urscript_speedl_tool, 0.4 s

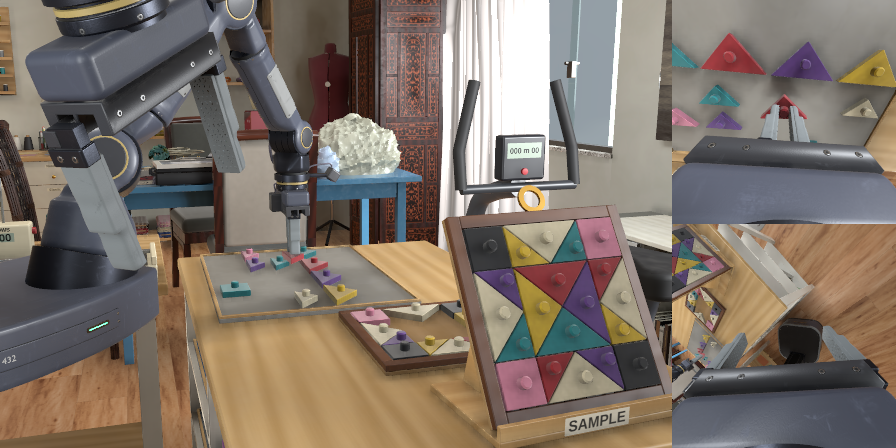R -104 71 464, 19 92 34, -41 39 -82, 110. L -89 319 1403, 0 100 0, 26 0 -97, 14. Base. Camera 1197, 0 19 98, 100 1 0

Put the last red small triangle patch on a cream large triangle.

speedl(in_tool([0.000, 0.000, 0.000, 0.00, 0.00, 0.00]), a=5) # right
rq_move(0) # right
speedl(in_tool([0.054, 0.235, -0.006, 0.01, 0.00, -0.49]), a=5) # left
rq_move(227) # left
set_base([0.000, 0.000, 0.000])
